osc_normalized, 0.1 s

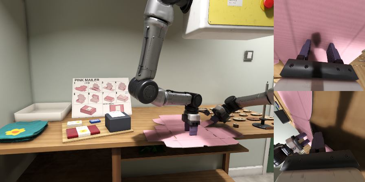R 322 -155 23, -1 75 -66, 1 -66 -75, 0. L 216 26 15, 0 0 -100, -100 -1 0, 50. Base. Camera -626 418 366, 98 -11 -15, -11 -99 1

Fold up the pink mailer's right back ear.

[-0.001, 0.048, 0.056, -0.110, -0.001, -0.003, 1.00, 0.000, 0.000, -0.004, 0.000, 0.000, 0.000, -0.06, 0.000, 0.000, 0.000]
